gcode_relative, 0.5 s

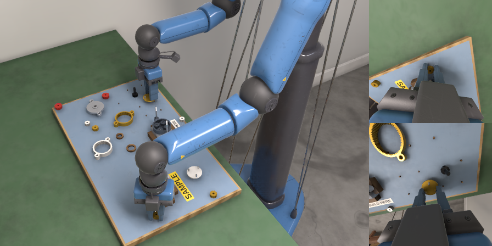R 327 -178 51, 0 0 -100, -6 -100 0, 30. L 527 258 39, 0 0 -100, 84 -55 0, 17. Base. Camera 779 864 1004, -35 -63 -70, -87 49 0

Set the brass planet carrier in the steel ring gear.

T1 G91 G1 X7.8 Y32.5 Z81.6 A0.0 B-0.1 C-9.9 S0.2
T2 G91 G1 X0.0 Y0.0 Z0.0 A0.0 B0.0 C0.0 S0.0
